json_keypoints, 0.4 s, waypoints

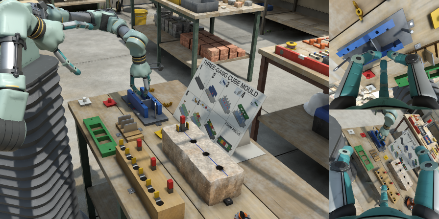R 358 -68 467, 19 79 -58, 97 -23 2, 142, tips 0 -82 147, 71 41 147, -71 41 147. L 443 365 117, 8 6 -100, 67 -75 1, 16, tips 0 17 146, 13 -8 146, -13 -9 146. Base. Camera 882 -1011 831, -21 85 -49, 97 24 0
{"right": {"points": [334.9, -162.9, 535.8, 279.3, -49.4, 465.1, 437.2, -86.0, 468.0], "thumb": [0.0, -81.8, 146.7], "index": [70.7, 40.8, 146.7], "middle": [-70.7, 40.8, 146.7]}, "left": {"points": [433.8, 358.2, 236.0, 454.8, 352.0, 116.7, 430.9, 378.7, 116.4], "thumb": [0.0, 16.5, 146.3], "index": [12.8, -8.3, 145.9], "middle": [-13.3, -8.8, 146.1]}, "base": [0.0, 0.0, 0.000]}

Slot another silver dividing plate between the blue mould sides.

{"right": {"points": [335.5, -164.1, 535.4, 279.9, -50.6, 464.8, 437.8, -87.2, 467.7]}, "left": {"points": [432.1, 207.9, 245.8, 450.0, 193.8, 126.4, 424.7, 223.3, 125.4], "thumb": [0.0, 17.4, 146.4], "index": [14.8, -8.8, 146.4], "middle": [-14.6, -9.2, 146.4]}}
